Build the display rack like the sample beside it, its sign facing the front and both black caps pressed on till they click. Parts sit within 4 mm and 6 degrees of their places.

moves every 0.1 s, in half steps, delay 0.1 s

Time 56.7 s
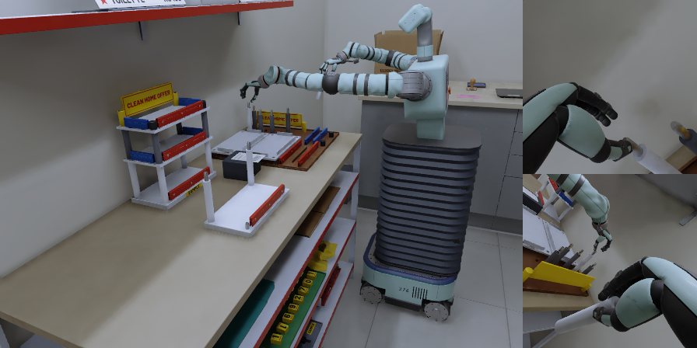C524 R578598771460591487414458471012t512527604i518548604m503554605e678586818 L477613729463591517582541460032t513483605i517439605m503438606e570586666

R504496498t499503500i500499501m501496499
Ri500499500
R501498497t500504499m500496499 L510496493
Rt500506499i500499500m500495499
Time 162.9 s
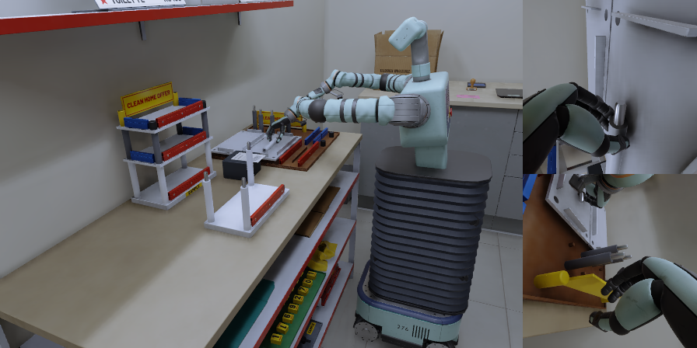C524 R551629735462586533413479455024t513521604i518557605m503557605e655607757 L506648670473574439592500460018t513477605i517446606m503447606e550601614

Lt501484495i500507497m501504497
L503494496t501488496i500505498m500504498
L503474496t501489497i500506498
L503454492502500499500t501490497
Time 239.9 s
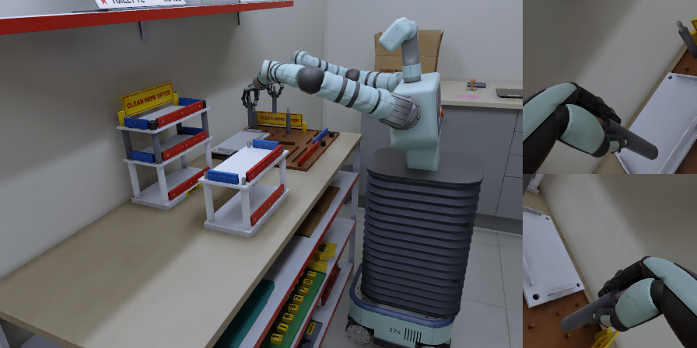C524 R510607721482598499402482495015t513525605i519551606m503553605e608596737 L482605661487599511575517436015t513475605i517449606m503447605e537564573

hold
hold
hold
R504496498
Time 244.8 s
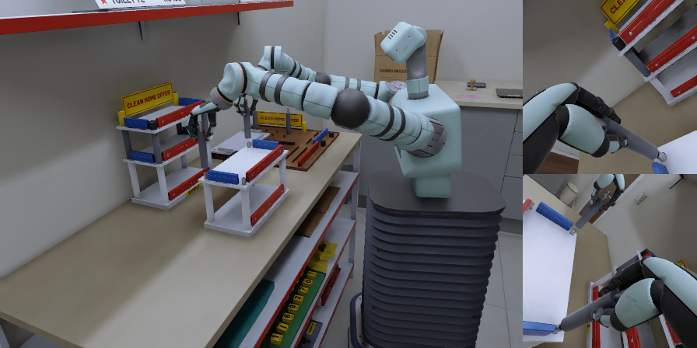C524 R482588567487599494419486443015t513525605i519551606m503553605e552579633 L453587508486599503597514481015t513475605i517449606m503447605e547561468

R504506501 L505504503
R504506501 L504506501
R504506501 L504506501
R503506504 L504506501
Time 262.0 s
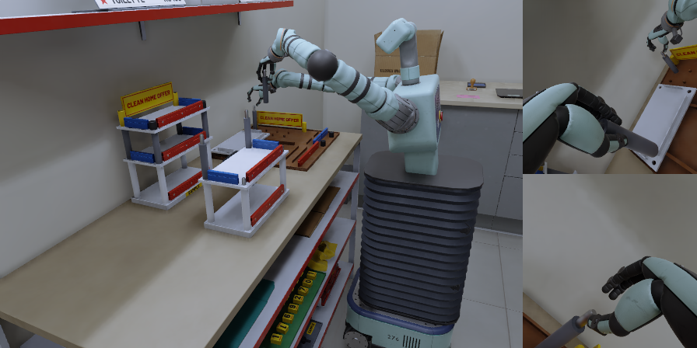C524 R483620740463591518418459540033t513517605i518562606m504562605e592599715 L500576641488598513565517426013t513474604i518451605m503446605e543549548

R506534495
R505548496
R504552498
R504546498
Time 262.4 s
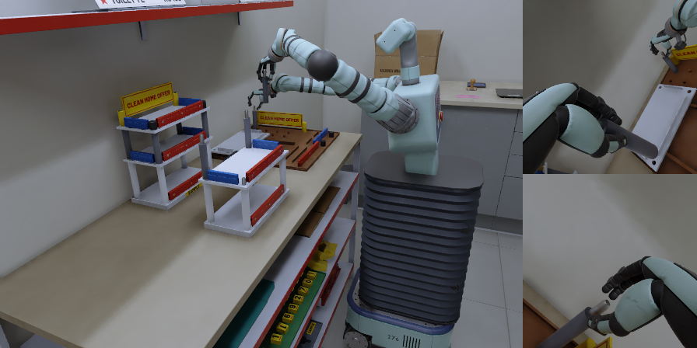C524 R483627740463591518418459540033t513517605i518562606m504562605e593603716 L500576641488598513565517426013t512474604i518451605m503446605e543549548

R505534497
R505518497
hold
hold
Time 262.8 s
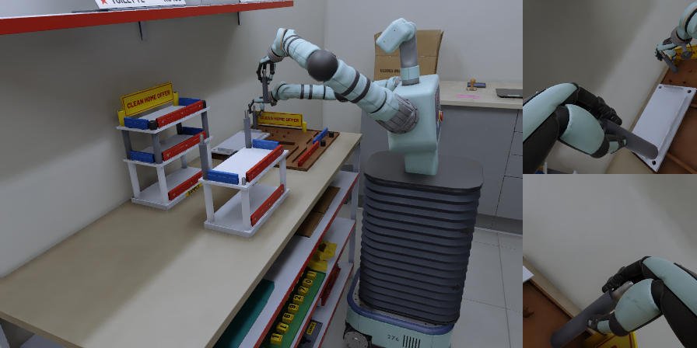C524 R483635740463591518418459540033t513517605i518562606m504562605e593607715 L500576641488598513565517426013t512474604i518451605m503446605e543549548

hold
Rt500506500i500494500m500495500
hold
Ri500493500
Rt500505500i500493500m500495500
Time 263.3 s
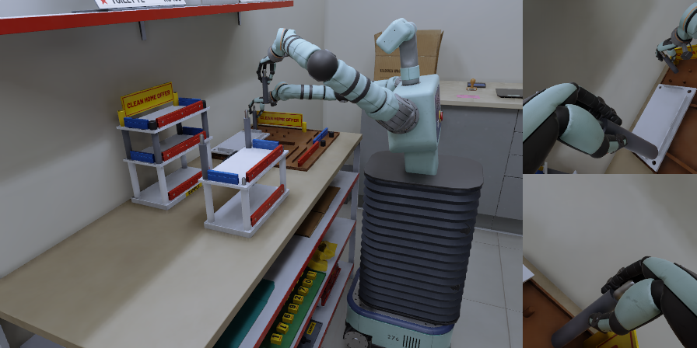C524 R483635740463591518418459540026t513520605i518558606m504559605e593607715 L500576641488598513565517426013t512474604i518451605m503446605e543549548

Rt500505500i500493500m500495500
Rt499500500m500495500
Rt500504499i500496499m500500499
Rt501510497i500494498m500499499
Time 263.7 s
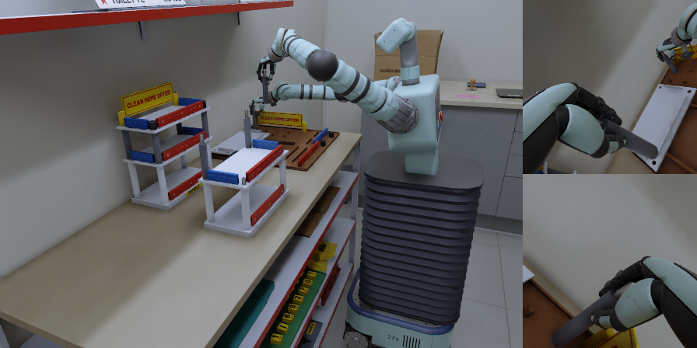C524 R483635740463591518418459540019t513522605i518552606m504555606e593607715 L500576641488598513565517426013t512474604i518451605m503446605e543549548

Rt501516495i499493496m500498498 Lt502486496m501507497
Ri499492497m500496499
R505486497t501515496i499490497m500495499
R505466497m500494498
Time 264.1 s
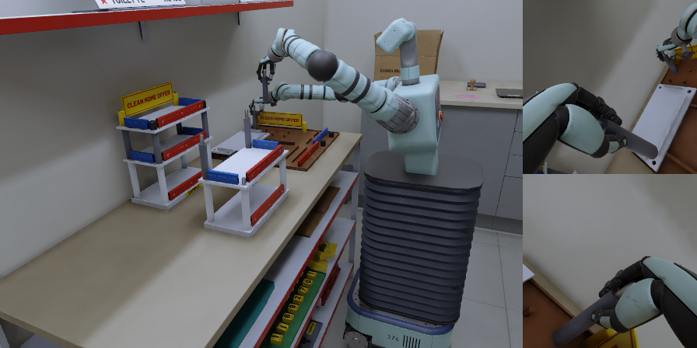C524 R483636740464591517418460540017t513524604i518552605m504555605e593607715 L500576641488598513565517426013t512474604i518451605m504446605e543549548

R514450489501496502500
R531440467501488502500t502514496e530486539
R548440452500482500500t501509497i500495498m500496499
R556446442500476500500m500498500
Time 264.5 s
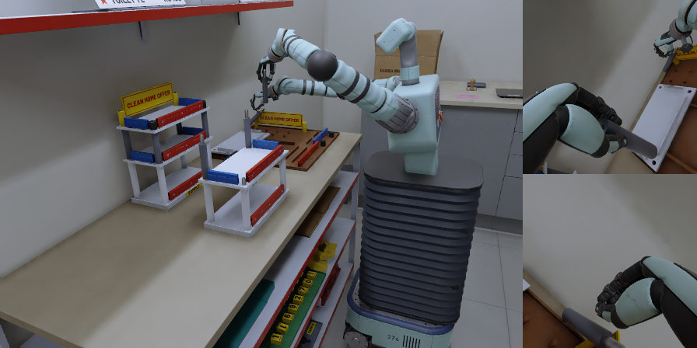C524 R486626737462591516416459536000t514535602i517544603m504550603e597605720 L500576641488598513565517426013t512474604i518451605m504446605e543549548

R557450439500476500500t499493503i500503502m500502502
R537468462499484498500t499496503i500500502m500498502
R514488487t499498502
Rt500502501i500496500m500496500
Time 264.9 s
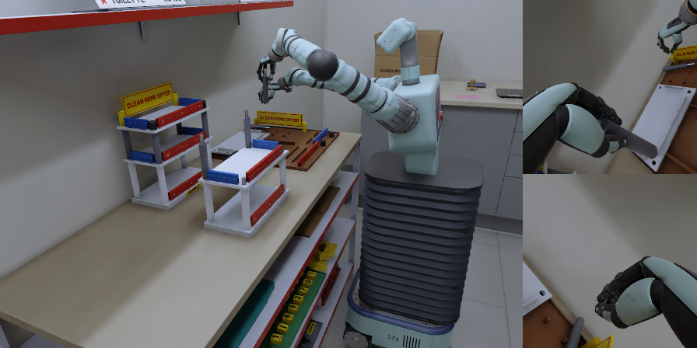C524 R496617726460591511412459523004t513532604i517545605m504550605e606604729 L500575641488598513565518426013t512474604i518451605m504446605e543549548

Rt500504500m500495500
Rt500504500m500495500
Ri500499500m500497500
Rt501506498i500495498m500499499
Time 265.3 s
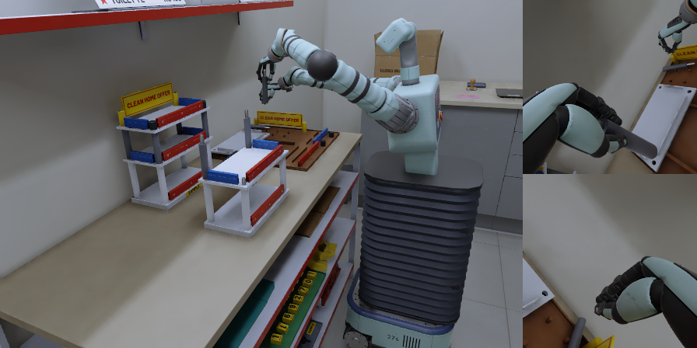C524 R496617725461591511411459523000t513533605i518543606m504545606e606604729 L500576641488598513565517426013t512474604i518451605m504446605e543549548

Rt501511496i499491497m500498498 B499501502
Rt502513495i499490496m500497498 B497505513
Rt501504499i499496499m500499500 B493512531
Ri500497499m500500501 B488519547
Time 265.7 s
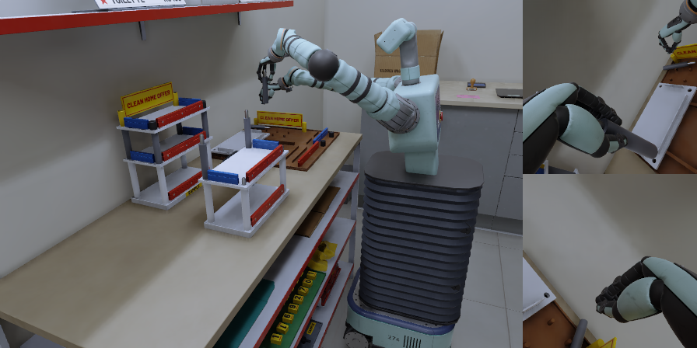C524 R495617723460591509411459521000t512536604i518542605m504543604e604603727 L500576639488599512567517427013t512474604i518451605m504446605e544549545

Rt501502499 B485523556
Ri500497499 B485524558
Lt503486495 B487522554
Rm500500499 B489517543
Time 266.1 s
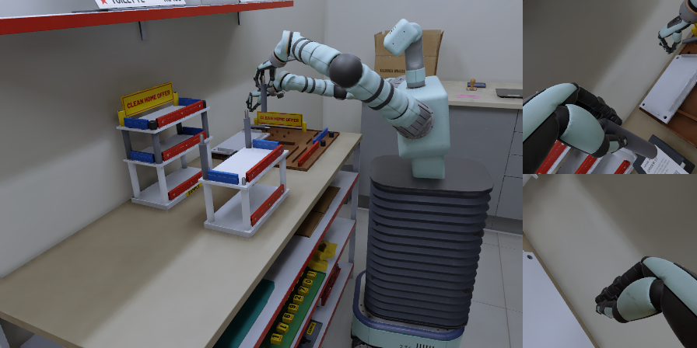C524 R480616684459591504409459506000t512535604i518542606m503543605e587603708 L498576602486598511577518439013t512474604i518451605m504446605e557549518

B493511527
hold
hold
hold
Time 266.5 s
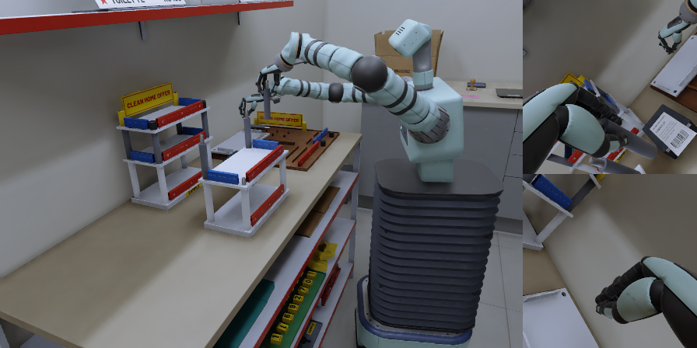C524 R475616663459591500409459498000t512535604i518542606m503543604e579604696 L500575583485598510582518446013t514474604i518451605m504446605e566549506

hold
hold
hold
hold
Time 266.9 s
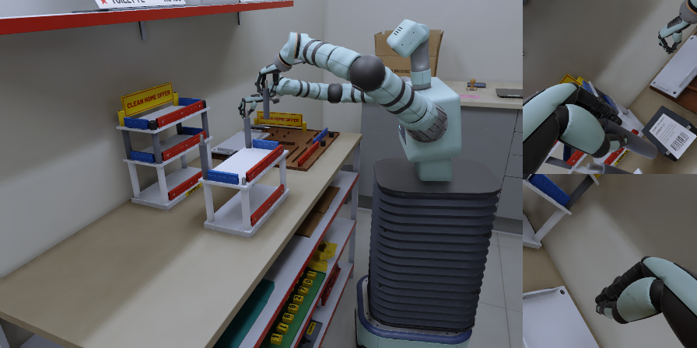C524 R474617665459591500409459499000t512535604i518542606m503543604e579603697 L500576584485598509582517446013t514474604i518451605m504446605e566549505

hold
Lt500486496
hold
Rt501502499i500498499 L502498489500498500500
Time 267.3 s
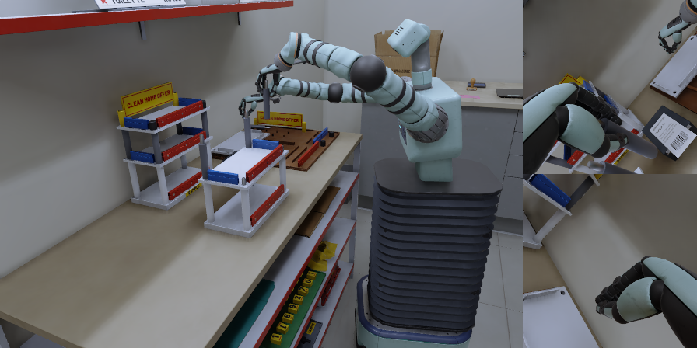C524 R474617665459591500409459499000t512535604i518542606m503543604e579604697 L500576584485598510582517446013t514474604i518451605m504446605e566549505

Rt501495500i500506501m500506501 L498498470500494500500
Rt500486501i501515501m500515501 L492502445500488500500
Rt500482501i500519500m500518501 L485504419500484500500
Rt500486500i499515499 L480506404500480498500
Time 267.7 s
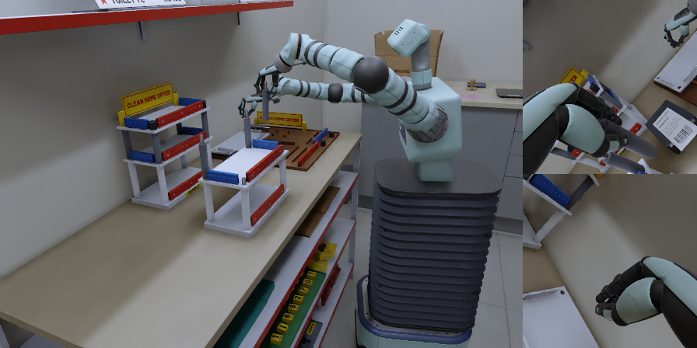C524 R475617665459591500409459499004t512531604i518547606m503548605e579603697 L499576578485598509585517450013t513474604i518451605m504446605e567550502

L479508396498478498500
L479508396498478498500
Ri500501500 L481508396500478498500e522512467
L481508396500478498500
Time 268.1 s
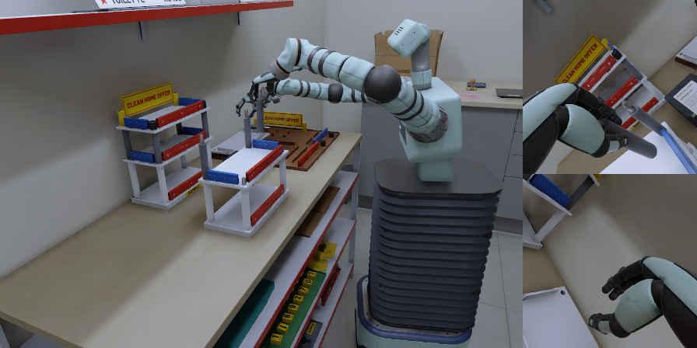C524 R474617665459591500409459499031t512518604i518561605m503562606e579604697 L493578555485599506592516464013t513474604i518451605m504446605e572554492

L479506398498478500500
L479506398498476500500
L479506398498476498500
L479506398498478498500
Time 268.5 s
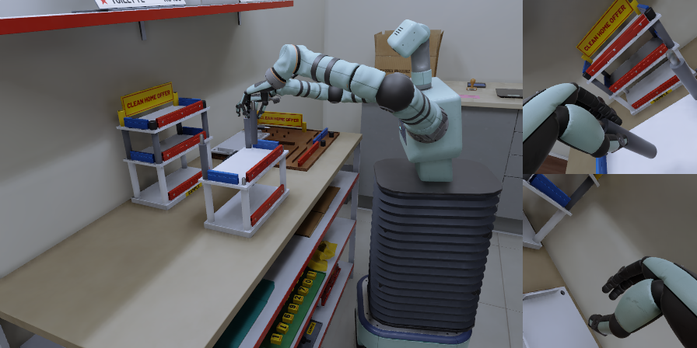C524 R474617665459591500409459499032t512517604i518562605m503562606e579604697 L488581532485599503597515481013t513474604i518451605m504446605e577558484

L479506398498478498500
L481506398498478498500
L482506402498478500500e499506496
L484510415498482500500e498502500
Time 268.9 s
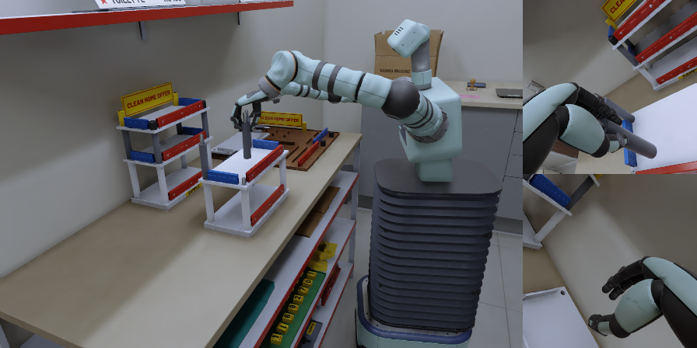C524 R474617664459591500409459499032t512517604i518562605m503562606e579604697 L483583508487599500599513497013t513474604i518451605m504446605e579561481

L491516449498488500500
L496518478
hold
L502498502
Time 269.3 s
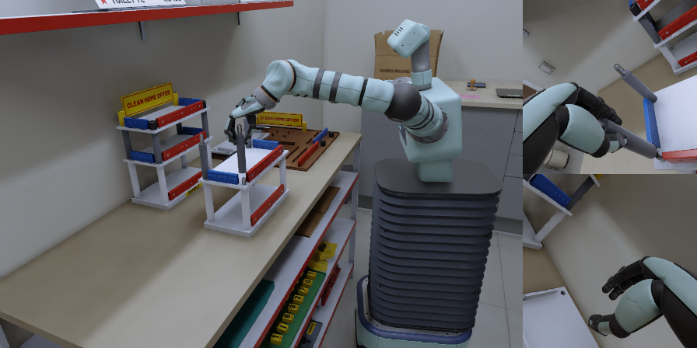C524 R474617664459591500409459499032t512517604i518562605m503562606e579604697 L480587495487599498599513507013t513474604i518451605m504446605e580562480

hold
L505496503500498500500
hold
hold
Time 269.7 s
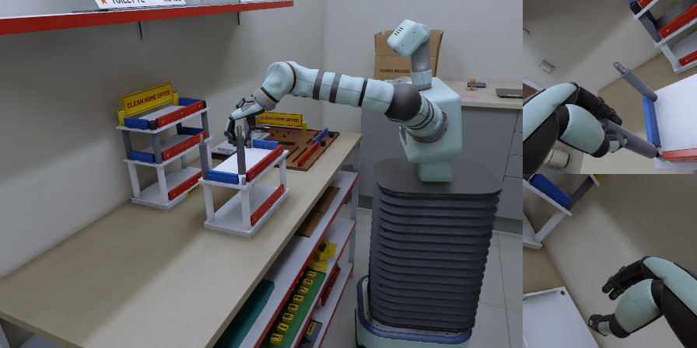C524 R474617664459591500409459499032t512517604i518562605m503562606e579604697 L480588495487599498599513507013t513474604i518451605m504446605e580562480

hold
hold
R502498502 L503494504
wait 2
R502496502
L506498501
L506500501
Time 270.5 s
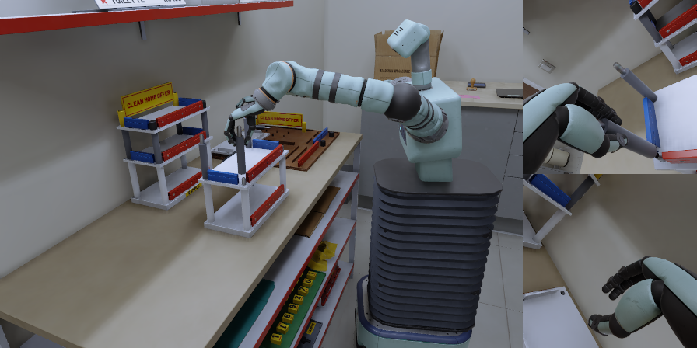C524 R474617665459591500409459499032t512517604i518562605m503562606e579604697 L480588495487599498599513507013t513474604i518451605m504446605e580562480

L506502501502500498500
L504506501
L502506502
L504506501
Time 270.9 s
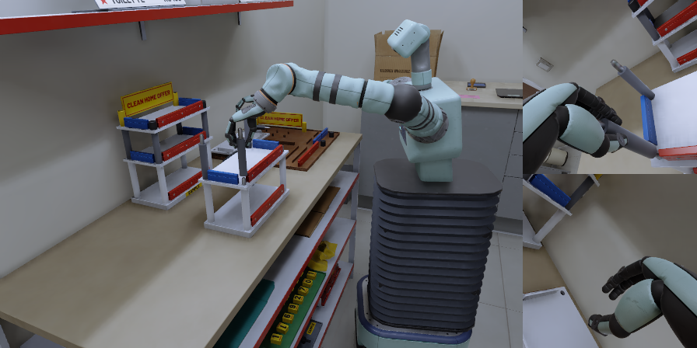C524 R474617665459591500409459499032t512517604i518562605m503562606e579604696 L480589495488599499599512507013t513474604i518451605m504446605e580563480

L504506501
L504506501
L505506503
L503506504
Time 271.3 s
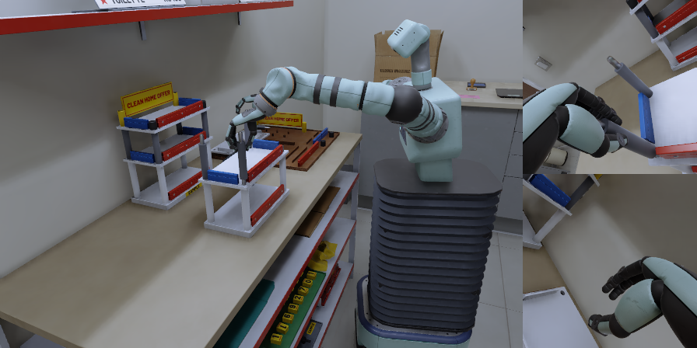C524 R474617665459591500409459499032t512517604i518562605m503562606e579604696 L481592495488599499599512508013t513474604i518451605m504446605e580563479

L502506502
L502506502
L504508501
L504508501
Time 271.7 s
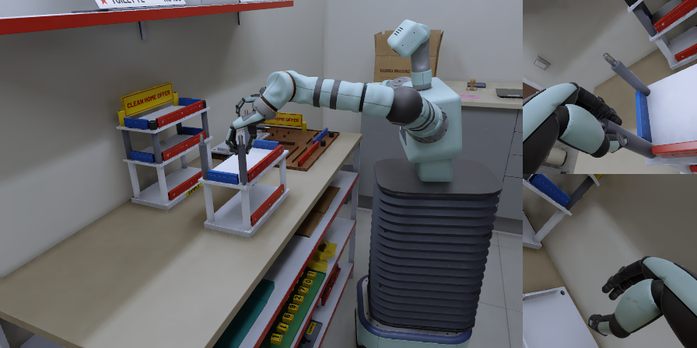C524 R474617665459591500409459499032t512517604i518562605m503562606e579604696 L481594495488599499599512508013t513474604i518451605m504446605e580564479

L502506502
L502506502
hold
hold
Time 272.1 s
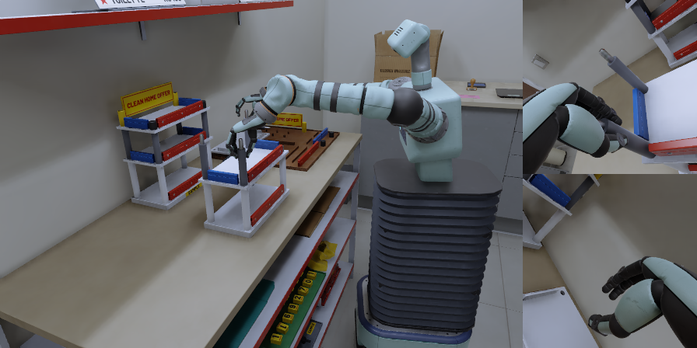C524 R474617665459591500409459499032t512517604i518562605m503562606e579604696 L481596495488599499599512508013t513474604i518451605m504446605e581565478

hold
Rt500501501i500498500m500498500 L502498502t500488496i499506498m500506498
Rt500504501i500495500m500494500 Lt500495499i500502499m500503499
Lt500501500i500499500m500499500
Rt500501500i500499500m500499500 L502496502t500501500
Rt501506498i500496499m500498499 Lt500502500i500498500m500498500
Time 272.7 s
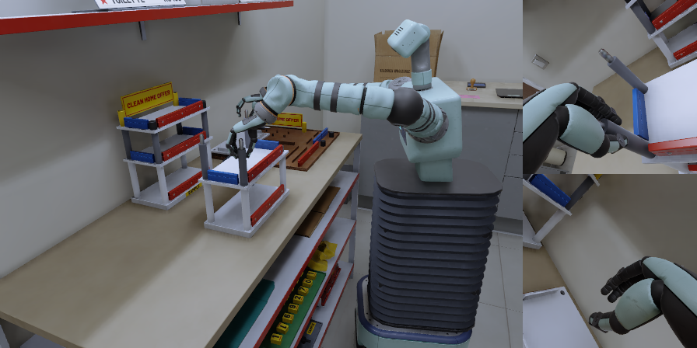C524 R474617665459591500409459499024t512520605i518557605m503557606e579604696 L481596495488599499599512508015t513475605i518450605m504445605e581565478

Rt500502500i500499500 Lt500502500i500498500m500498500
Rt501507498i500496499m500497499 Lt500504500i500494500m500495500
Rt501509498i500494499m500496499 Lt500507500i500489500m500493500
Rt501512497i500492498m500495499 Lt500506500m500495500
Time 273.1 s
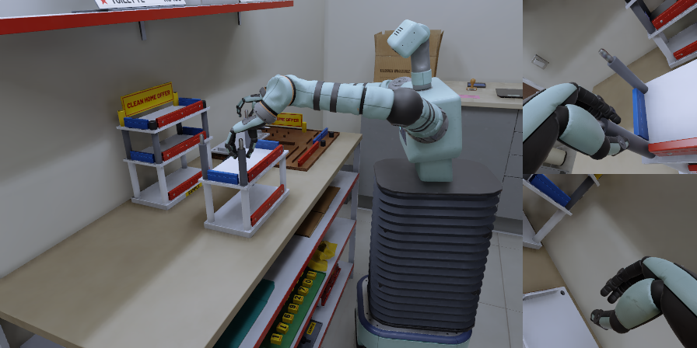C524 R474617665459591500409459499018t513525604i518555605m503555605e579604696 L480596495488599499599512508022t513478605i518446605m504441605e581565478

Lm500498500
Rt499493502i500505501m500502501
Ri500507502
Li499500500
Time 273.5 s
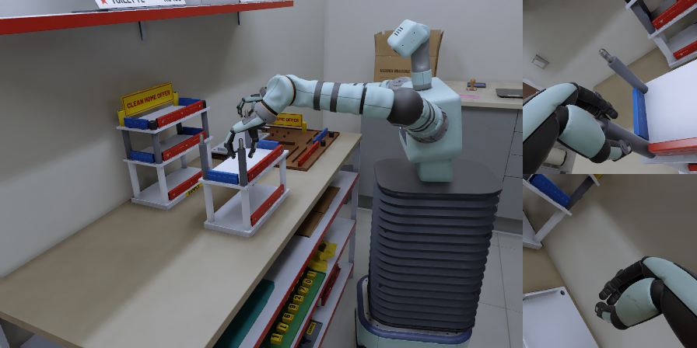C524 R474617665459591500409459499009t513530603i518551604m503553604e579604696 L480596495488599499599512508032t512483605i518438605m504438605e581565478

hold
Rm500501500 L505494503
R508500499502496502500 L505478503
R511502494506488501500 L503456504498502500500
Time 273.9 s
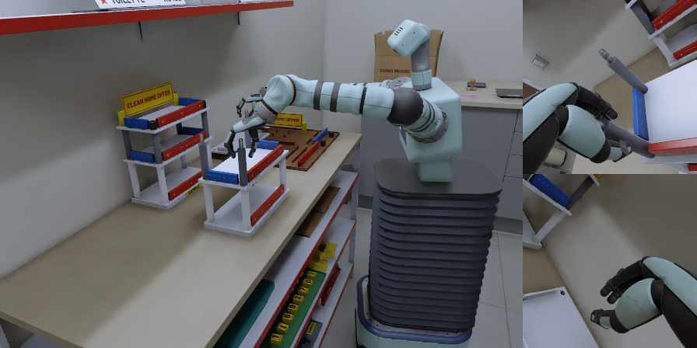C524 R474617664459591500409459498020t513523604i518556605m503555605e579604696 L481596495488599499599512508033t512483605i517438605m504438605e581565478

R518502489513480502500 L499440516494508503500
R526506485517472503500 L496430535491516506500
R528508485521468502500 L493446560484530511500
R529508482521464502500 L487470582476540515500
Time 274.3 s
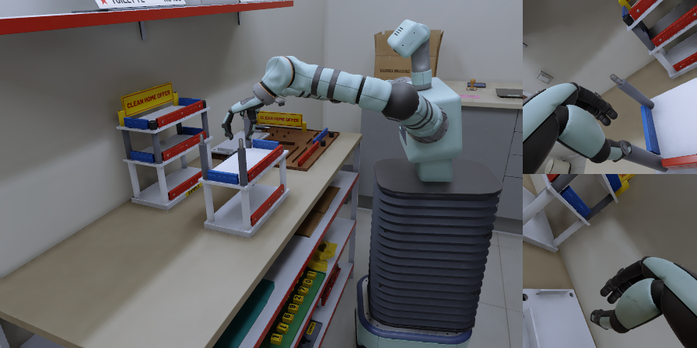C524 R478618661457590503412459478020t513523604i518556605m503556605e581604699 L479583500485599495599515497033t512483605i517438605m504438605e579562481

R531508480521464502500 L484484590474544515500
R529508480521464502500 L484488588474546515500e474492525
R527508481521466502500 L483488586477546517500e474492527
R527508481519470503500 L485486586477544517500
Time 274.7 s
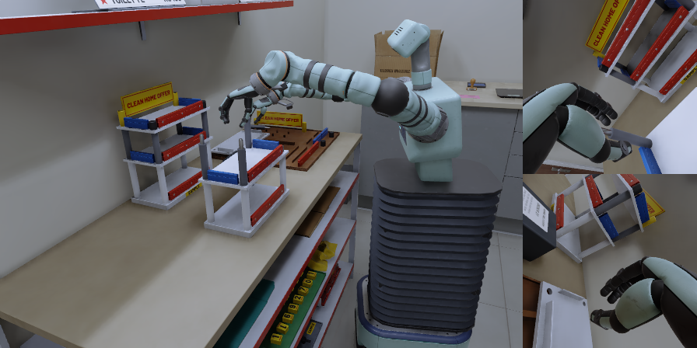C524 R484621657454589506423464448020t513523604i518556605m503556605e584604703 L475580520470594483589522460033t512483605i517438605m504438605e574560485

R522506486514476501500 L490490569480536512500
R515500493510484500500 L494492546487526508500
R509498496504492499500 L498494525495514505500
hold
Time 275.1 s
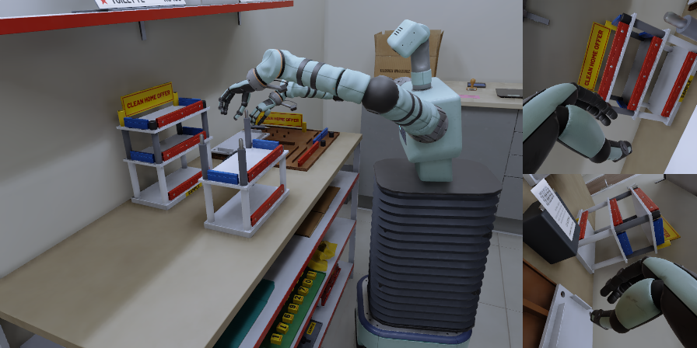C524 R487622655452588507432469433020t513523604i518556605m503556605e585604704 L472578533458588480575522438033t512483605i517438605m504438605e570560490

hold
hold
hold
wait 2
L502498498
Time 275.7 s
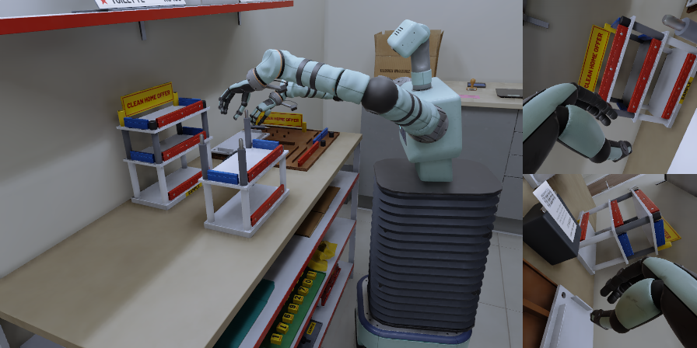C524 R488622654453588507433469433020t513523604i518556605m503556605e585604704 L472578533457588481574522437033t512483605i517438605m504438605e569560490

hold
hold
hold
B500499499
B500492496
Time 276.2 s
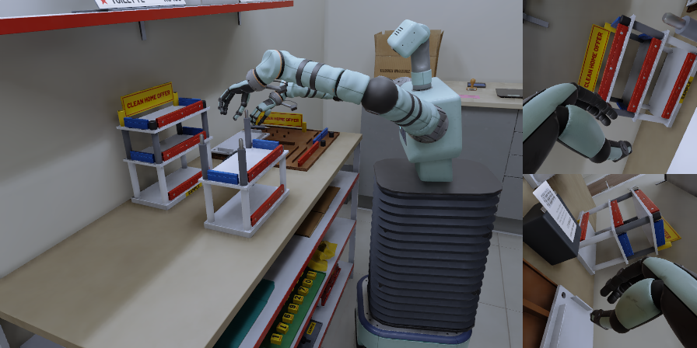C524 R488622654453588507433469433020t513523604i518556605m503556605e585604704 L471579533457588481575522437033t512483605i517438605m504438605e569560490

R502498502 B500482491
L506492511498500500500 B500471485
B499461480
L505494515 B499453476
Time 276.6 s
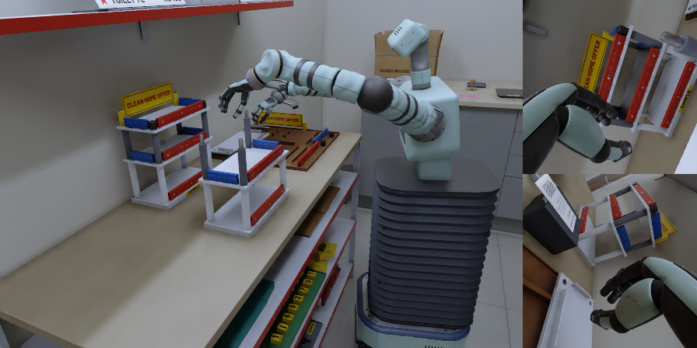C524 R490622665453588509431469435020t513523604i518556605m503556605e590604713 L471579543457588482573522435033t512483605i517438605m504438605e568560500

B499446472
L504496499 B498440469
B498437467
B498435466
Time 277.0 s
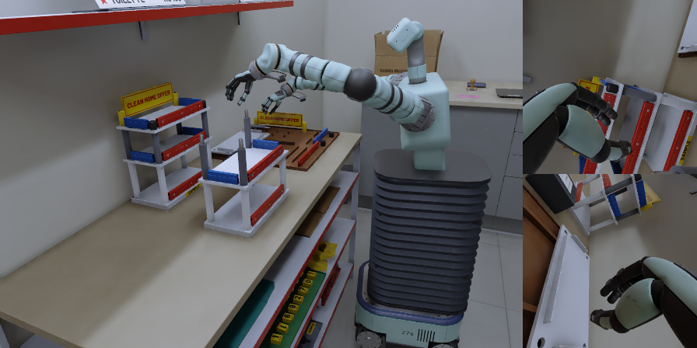C524 R503623702454588512425469441020t513523604i518556605m503556605e606604741 L473579583456588485567522429033t512483605i517438605m504438605e566560530

B498435466
B498437467
B499440469
B499445472
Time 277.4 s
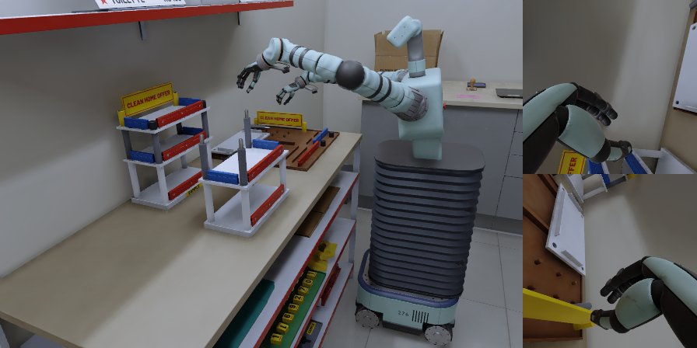C524 R522623745455588517420469449020t513523604i518556605m503556605e628604772 L480578630454588490559522422033t512483605i517438605m504438605e567560567

B499452475
B499460479
B499470484
B500480489
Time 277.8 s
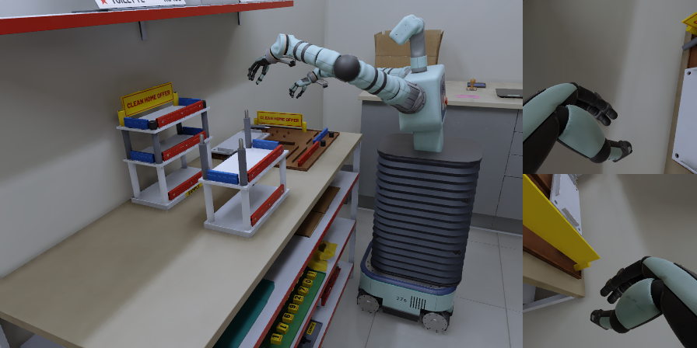C524 R540623776456588520416468456020t513523604i518556605m503556605e647604795 L489578665453588493553522418033t512483605i517438605m504438605e570560595

B500490495
hold
hold
hold
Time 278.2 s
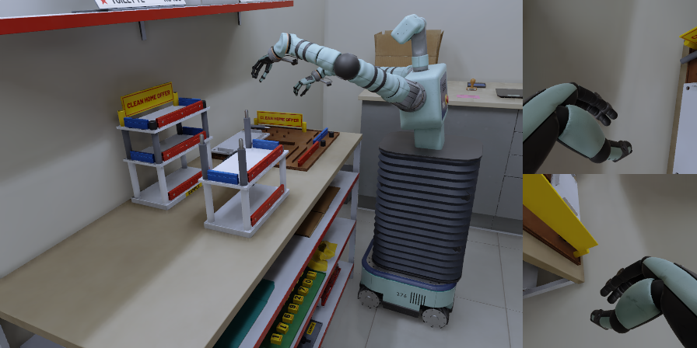C524 R544623783457588521415469457020t513523604i518556605m503556605e652604800 L491578673453588494551522417033t512483605i517438605m504438605e571560602

hold
hold
R496498488503494501500
R483500468508488498500
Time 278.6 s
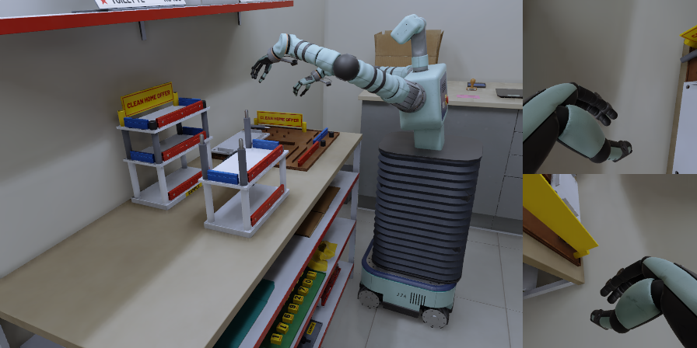C524 R544622783457588521415469457020t513523604i518556605m503556605e653604800 L491578672453588495551522417033t512483605i517438605m504438605e571560602

R471502450512482498500
R461502437515474499500
R457502430517472498500
R457500430519472497500
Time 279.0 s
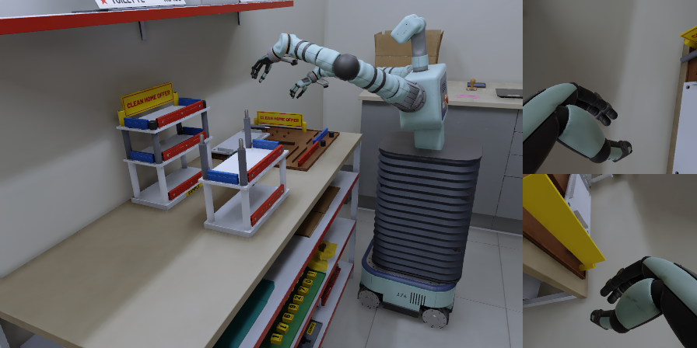C524 R537624773455587522422474443020t513523604i518556605m503556605e644604795 L491578672453588494551522417033t512483605i517438605m504438605e571560602

R460502431519472497500
R459502429517470498500
R457502430517470498500
R458502432518472499500
